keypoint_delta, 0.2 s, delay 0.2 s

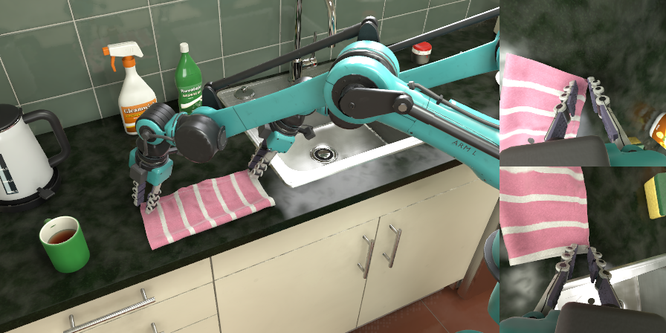R -10 770 898, -43 89 14, -4 -17 98, 22. L -272 770 782, -28 95 11, -79 -30 54, 22. Camera 1710, -2 65 76, 100 3 0

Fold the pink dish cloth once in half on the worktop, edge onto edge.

R489497528 L479496515499500500499500500
